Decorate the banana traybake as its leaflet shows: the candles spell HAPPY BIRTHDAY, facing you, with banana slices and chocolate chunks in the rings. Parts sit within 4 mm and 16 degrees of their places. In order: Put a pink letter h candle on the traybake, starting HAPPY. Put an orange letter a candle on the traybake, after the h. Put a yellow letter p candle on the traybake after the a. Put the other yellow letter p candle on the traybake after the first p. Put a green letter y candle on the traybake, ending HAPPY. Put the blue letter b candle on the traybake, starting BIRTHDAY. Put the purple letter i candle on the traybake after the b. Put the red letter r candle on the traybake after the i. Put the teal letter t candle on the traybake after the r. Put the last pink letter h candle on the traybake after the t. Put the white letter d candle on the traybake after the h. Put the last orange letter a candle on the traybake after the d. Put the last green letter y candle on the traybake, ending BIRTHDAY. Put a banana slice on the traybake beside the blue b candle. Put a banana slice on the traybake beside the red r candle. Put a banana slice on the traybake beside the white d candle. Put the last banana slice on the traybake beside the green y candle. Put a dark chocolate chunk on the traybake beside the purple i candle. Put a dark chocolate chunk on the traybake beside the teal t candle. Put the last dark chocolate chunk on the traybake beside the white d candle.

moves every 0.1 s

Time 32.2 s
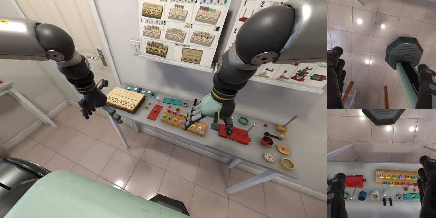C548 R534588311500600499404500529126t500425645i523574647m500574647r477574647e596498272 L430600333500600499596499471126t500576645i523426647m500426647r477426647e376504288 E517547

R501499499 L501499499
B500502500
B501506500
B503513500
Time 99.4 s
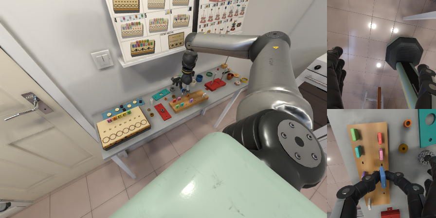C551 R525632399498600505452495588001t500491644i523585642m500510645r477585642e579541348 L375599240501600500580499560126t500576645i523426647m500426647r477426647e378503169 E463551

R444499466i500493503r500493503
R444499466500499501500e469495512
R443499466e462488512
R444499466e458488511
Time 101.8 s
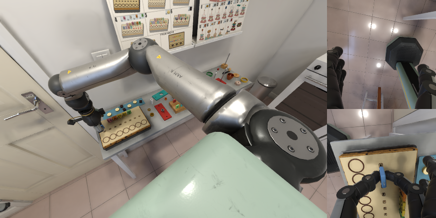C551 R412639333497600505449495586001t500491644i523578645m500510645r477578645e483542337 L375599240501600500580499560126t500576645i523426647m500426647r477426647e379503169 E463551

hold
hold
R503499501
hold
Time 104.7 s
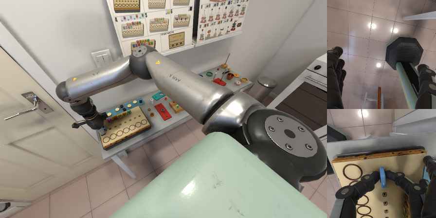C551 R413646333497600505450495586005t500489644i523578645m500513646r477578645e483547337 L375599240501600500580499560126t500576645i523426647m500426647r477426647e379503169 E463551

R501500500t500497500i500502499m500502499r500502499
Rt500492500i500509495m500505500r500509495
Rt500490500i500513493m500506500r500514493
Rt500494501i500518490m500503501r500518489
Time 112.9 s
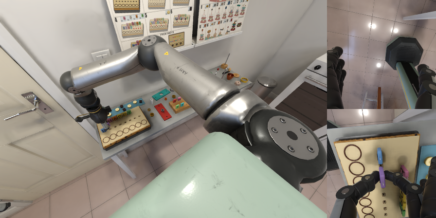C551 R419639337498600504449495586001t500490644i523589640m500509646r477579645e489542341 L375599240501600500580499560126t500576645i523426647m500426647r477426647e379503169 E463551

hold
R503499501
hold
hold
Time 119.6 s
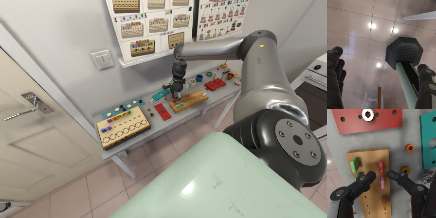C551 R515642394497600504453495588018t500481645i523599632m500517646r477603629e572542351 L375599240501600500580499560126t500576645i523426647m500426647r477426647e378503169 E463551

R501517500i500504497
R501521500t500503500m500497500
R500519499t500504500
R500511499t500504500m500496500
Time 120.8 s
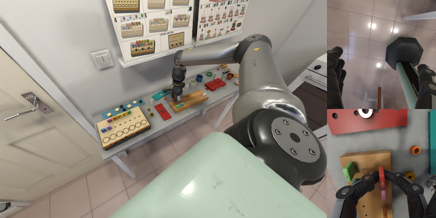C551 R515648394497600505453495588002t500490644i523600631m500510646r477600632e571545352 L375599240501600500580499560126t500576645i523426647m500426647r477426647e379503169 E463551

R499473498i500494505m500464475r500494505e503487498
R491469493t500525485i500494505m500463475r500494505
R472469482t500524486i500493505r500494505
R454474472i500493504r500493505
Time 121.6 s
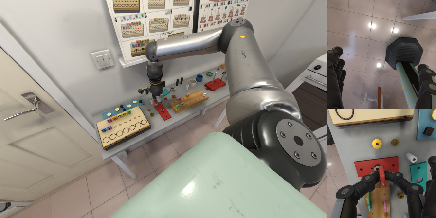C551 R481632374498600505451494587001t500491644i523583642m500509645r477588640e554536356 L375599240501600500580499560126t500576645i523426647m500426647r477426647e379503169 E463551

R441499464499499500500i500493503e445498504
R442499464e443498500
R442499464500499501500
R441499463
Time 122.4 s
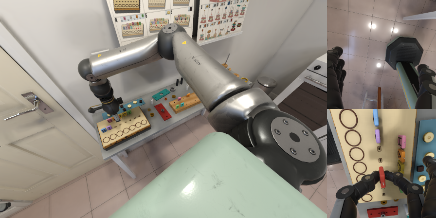C551 R430634344498600504449495586001t500491644i523577645m500509645r477587641e503537349 L375599240501600500580499560126t500576645i523426647m500426647r477426647e379503169 E463551

R474514483
R492517494
R501511500
hold
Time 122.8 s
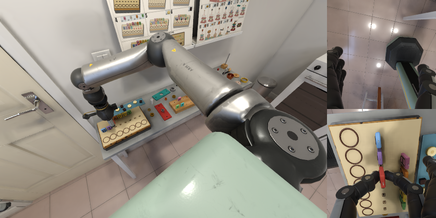C551 R425639341498600504449495586001t500491644i523577645m500509645r477587641e495541345 L375599240501600500580499560126t500576645i523426647m500426647r477426647e379503169 E463551

hold
hold
hold
hold
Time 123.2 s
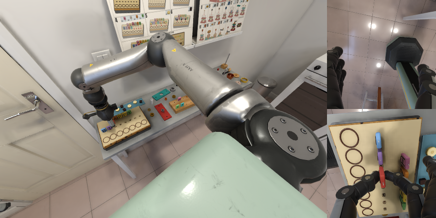C551 R425639341498600504449495586001t500491644i523577645m500509645r477587641e496541346 L375599240501600500580499560126t500576645i523426647m500426647r477426647e379503169 E463551

R503499501
hold
R503499501
R502499500
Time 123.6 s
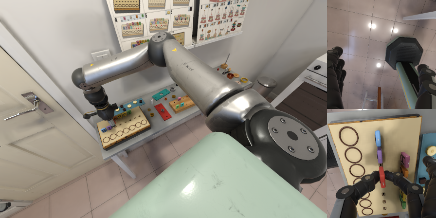C551 R426639341497600504449495586001t500491644i523577645m500509645r477587641e496541346 L375599240501600500580499560126t500576645i523426647m500426647r477426647e379503169 E463551

hold
hold
R502501500
R502504499
R501504501
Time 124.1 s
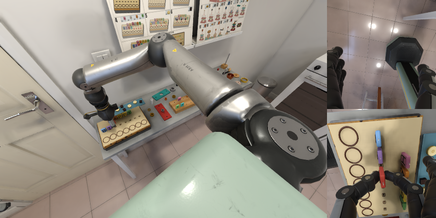C551 R426640341497600504449495586001t500491644i523578645m500509645r477587641e496542346 L375599240501600500580499560126t500576645i523426647m500426647r477426647e379503169 E463551

R500502503
R500501502
R502501499
R504500496
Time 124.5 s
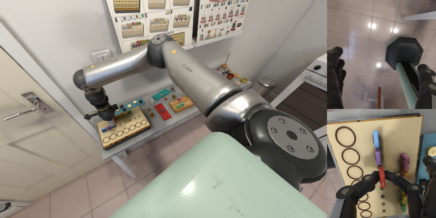C551 R425641342497600504449495586001t500491644i523577645m500509645r477587641e496543346 L375599240501600500580499560126t500576645i523426647m500426647r477426647e379503169 E463551

R504500495
R502501499
R499501504
R499501503
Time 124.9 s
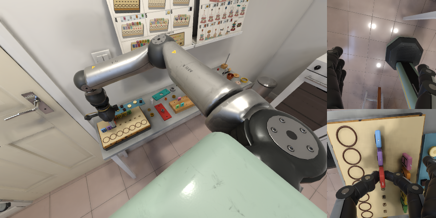C551 R425642342497600504449495586001t500490644i523577645m500509645r477587641e496543346 L375599240501600500580499560126t500576645i523426647m500426647r477426647e379503169 E463551

R501501500
R502501499
R503500499
hold
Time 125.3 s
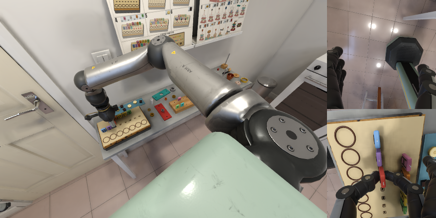C551 R426642342497600504449495586001t500491644i523578645m500509645r477587641e496543346 L375599240501600500580499560126t500576645i523426647m500426647r477426647e379503169 E463551

hold
R501503499
R501507499t500518491m500471483
R502508499t500506497m500489495
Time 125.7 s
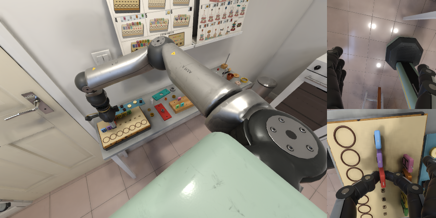C551 R426644341498600504449495586001t500490644i523578645m500509645r477587641e496544346 L375599240501600500580499560126t500576645i523426647m500426647r477426647e379503169 E463551

R502506499t500499500m500500501
R501504499m500501500
R501502499
Rt500500499m500500499
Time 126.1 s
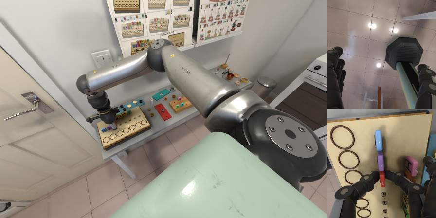C551 R426646341498600504449495586006t500488644i523578645m500512646r477587641e495546346 L375599240501600500580499560126t500576645i523426647m500426647r477426647e379503169 E463551

Rt500497499i500502499m500502499r500501499
Rt500493500i500509496m500505500r500506496
Rt500492501i500513493m500506500r500509494
Rt500495501i500517490m500504501r500509493
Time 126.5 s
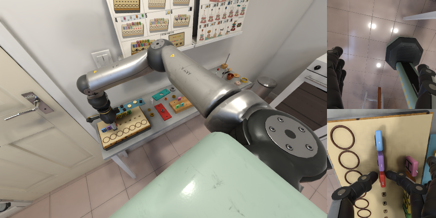C551 R426646341497600504449495586014t500484644i523585641m500516646r477592638e495546346 L375599240501600500580499560126t500576645i523426647m500426647r477426647e379503169 E463551

Ri500515490
Ri500512492r500504497
R501495500r500505496e499494499
R501484500i500503497
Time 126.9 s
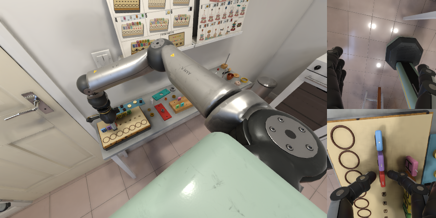C551 R426645341497600504449495586018t500482644i523601631m500518647r477596635e495545345 L375599240501600500580499560126t500576645i523426647m500426647r477426647e379503169 E463551

R509476503r500504497
R527478511i500503497r500504497
R544483519i500502498r500504497
R555491523r500504496e550491520
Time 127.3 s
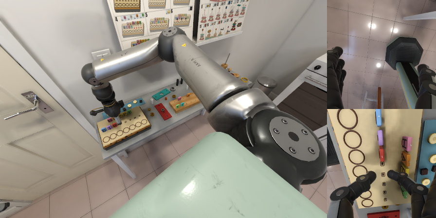C551 R436636346497600505449494586018t500481644i523599632m500518647r477599632e507539351 L375598240501600500580499560126t500576645i523426647m500426647r477426647e380502169 E463551

R559497525e553494517
R558500525500501500500e553499513
R559500524i500503498e554500509
R559499524500501499500e554498505
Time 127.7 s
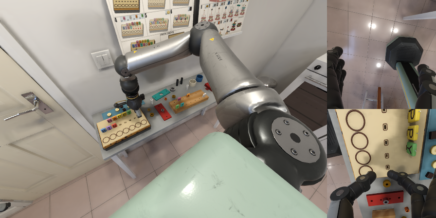C551 R461636356497600505450494586018t500481644i523598633m500518647r477602629e532537357 L375599239501600500580499560126t500576645i523426647m500426647r477426647e379503169 E463551

R559500525i500504496
R559500525500501500500i500503497
R559500525
R558499524500501499500e548502491
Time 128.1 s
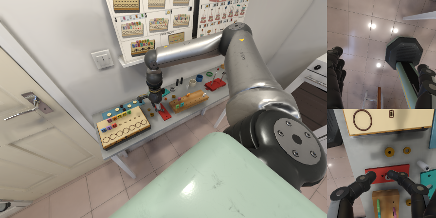C551 R487636368497600505451494587018t500481644i523602630m500518647r477603629e557539355 L375599240501600500580499560126t500576645i523426647m500426647r477426647e379503169 E463551

R558499524500501499500e545503488
R558499525500501500500e545506485
R559501524e541506483
R557503524
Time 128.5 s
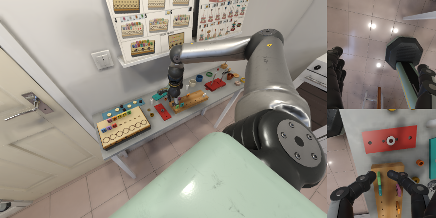C551 R512636379497600504452495588018t500481644i523602629m500518647r477603629e578541348 L375599240501600500580499560126t500576645i523426647m500426647r477426647e378503169 E463551

R549508520
R536512514500501499500
R520512508
R507507503
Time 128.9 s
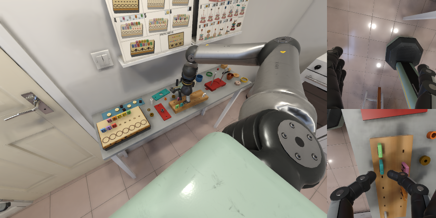C551 R528641385497600504453495588018t500481644i523602629m500518647r477603629e586544344 L375599240501600500580499560126t500576645i523426647m500426647r477426647e378503169 E463551

hold
hold
hold
hold
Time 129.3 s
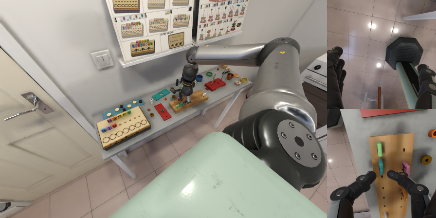C551 R528642386498600504453495588018t500481644i523602629m500518647r477603629e587545344 L375599240501600500580499560126t500576645i523426647m500426647r477426647e378503169 E463551

hold
R499499499
hold
R499499498
hold
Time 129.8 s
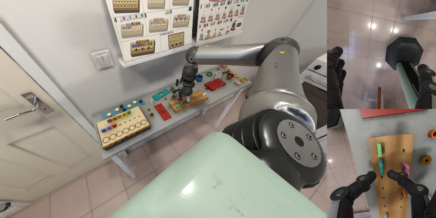C551 R528642385498600504453495588018t500481644i523602629m500518647r477603629e587544344 L375599240501600500580499560126t500576645i523426647m500426647r477426647e378503169 E463551

hold
R501509499
R500519499t500501500m500498500
R500521499t500504500m500495500
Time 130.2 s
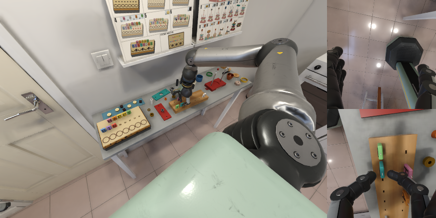C551 R528646385498600504453495588018t500482644i523602629m500517647r477603629e586546345 L375599240501600500580499560126t500576645i523426647m500426647r477426647e378503169 E463551

R500517500m500495500
R501509499t500504501m500495500
Rt500504501m500495500
Rt500504500m500495500
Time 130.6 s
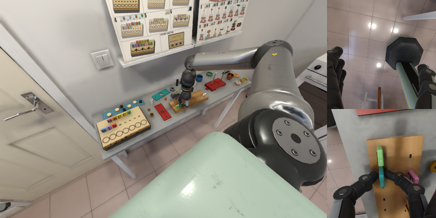C551 R528651385498600504453495588008t500486645i523602629m500512647r477603629e585547345 L375599240501600500580499560126t500576645i523426647m500426647r477426647e378503169 E463551

Rt500505500m500495500
R500498499t500506500m500500499
R500492499t500505498m500490496r500499501
R500484499t500515492i500495504m500475486r500496503
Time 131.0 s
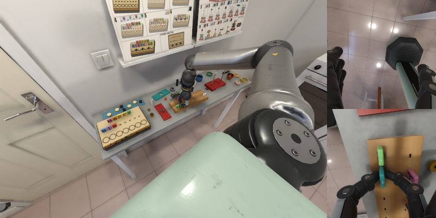C551 R528650385498600504453495588004t500489646i523602629m500511647r477602629e585547345 L375599240501600500580499560126t500576645i523426647m500426647r477426647e378503169 E463551

R500478499t500523486i500494505m500462475r500494505
R498473498t500525484i500494505m500460472r500494505
R484468492i500494505r500494505e494487503
R467465485t500524486i500493505r500494505e483483509
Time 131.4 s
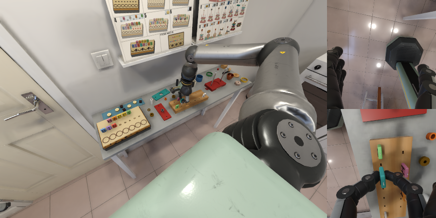C551 R525638384497600505453495588001t500491644i523596635m500510646r477596634e585544344 L375599240501600500580499560126t500576645i523426647m500426647r477426647e378503169 E463551

R452471479500499500500i500493505r500493505e472483514
R445482476i500493504r500493504
R442490475i500493504r500493504
R442494475500499500500i500493504r500493504
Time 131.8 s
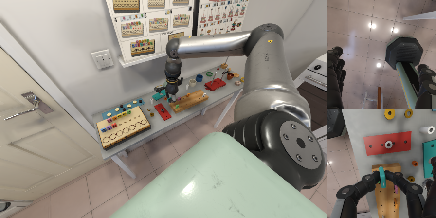C551 R502629375498600505452495588001t500491644i523587640m500510646r477588640e571537351 L375599240501600500580499560126t500576645i523426647m500426647r477426647e379503169 E463551

R442497474i500493504r500493504e447489514
R443498474i500493503r500493504
R443499474500499500500
R442499474
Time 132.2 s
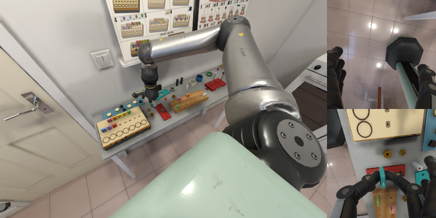C551 R476629364498600505451495587001t500491644i523579644m500510646r477580644e547534356 L375599240501600500580499560126t500576645i523426647m500426647r477426647e379503169 E463551

R443499475500499501500e444499500
R443499475e442498495
R443500475500499501500e441501491
R444503475e442504487
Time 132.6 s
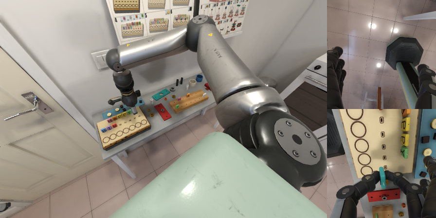C551 R450629353498600505450495586001t500491644i523578644m500510646r477579645e521534354 L375599239501600500580499560126t500576645i523426647m500426647r477426647e379503169 E463551

R448510477e447508485
R457517480e453512484
R476519489e472514490
R493519497
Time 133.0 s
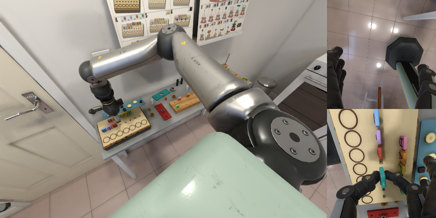C551 R432636345498600505449495586001t500491644i523578644m500510646r477579645e503538349 L375599240501600500580499560126t500576645i523426647m500426647r477426647e380503169 E463551

R501511500500499501500
R503503500
hold
hold
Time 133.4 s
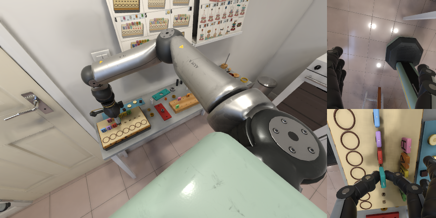C551 R432639345497600505449495586001t500491644i523578644m500510646r477579645e502540349 L375599239501600500580499560126t500576645i523426647m500426647r477426647e379503169 E463551

hold
hold
R503499501
hold
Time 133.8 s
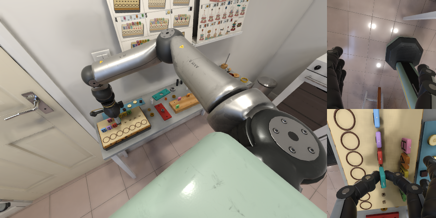C551 R432639345497600505449495586001t500491644i523578644m500510646r477579645e502540349 L375599240501600500580499560126t500576645i523426647m500426647r477426647e379503169 E463551

hold
hold
R502502499500501500500
R502504499501501501500
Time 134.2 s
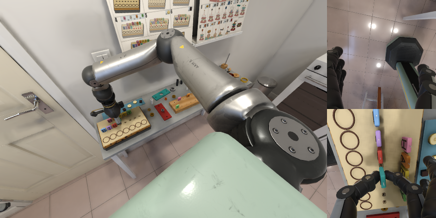C551 R432640345497600505450494586001t500491644i523578644m500510646r477579645e502540349 L375599240501600500580499560126t500576645i523426647m500426647r477426647e379503169 E463551

R501503501
R499502503
R500501501
R502501497
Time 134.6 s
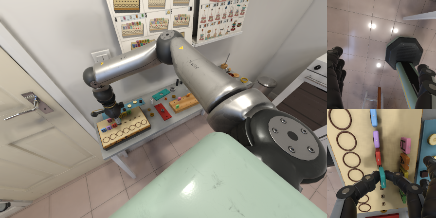C551 R432641345497600505450494586001t500491644i523578644m500510646r477579645e502541349 L375599240501600500580499560126t500576645i523426647m500426647r477426647e379503169 E463551

R504501496
R504501496
R501500500
R499501504
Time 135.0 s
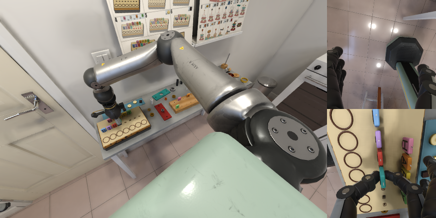C551 R432641345497600506450493586001t500491644i523578644m500510646r477579645e503541349 L375599239501600500580499560126t500576645i523426647m500426647r477426647e379503169 E463551

R500501502
R502501499
hold
hold
hold
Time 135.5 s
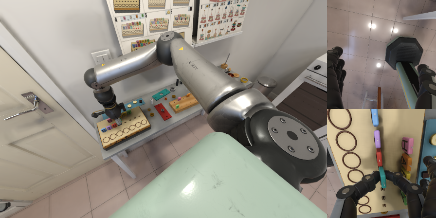C551 R432642345497600505450494586001t500491644i523578644m500510646r477579645e502542349 L375599240501600500580499560126t500576645i523426647m500426647r477426647e379503169 E463551

R501503499
R501507499t500518491m500468481r500499500
R502509499t500506497m500488495
R502507499t500499500m500500501r500501500
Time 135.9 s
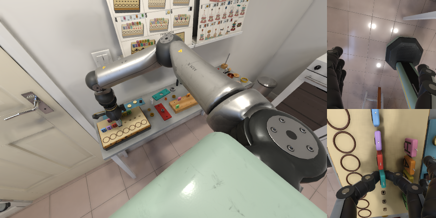C551 R432645345497600505450494586002t500490644i523578644m500510647r477578645e502544349 L375599240501600500580499560126t500576645i523426647m500426647r477426647e379503169 E463551

R502505499m500501500r500501500
hold
Rt500500499m500500499
R501500500t500497500i500502499m500502499r500501499
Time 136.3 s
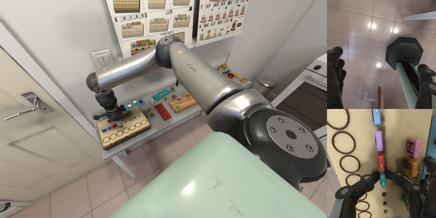C551 R432646345497600505450494586006t500489644i523578644m500512647r477579645e502545349 L375599240501600500580499560126t500576645i523426647m500426647r477426647e379503169 E463551

Rt500493500i500509496m500506499r500508495
Rt500491500i500513493r500514492
Rt500494500i500517490m500504500r500516490
Rt500497501i500515490r500514490
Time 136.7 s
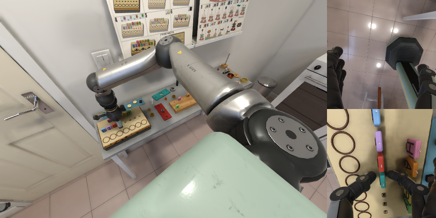C551 R432646345497600505450494586019t500481644i523594636m500518646r477593636e502545349 L375599240501600500580499560126t500576645i523426647m500426647r477426647e379503169 E463551

R502498500i500511492r500510492
R501494500i500506495
R501484500r500504497
R508476504e507484502
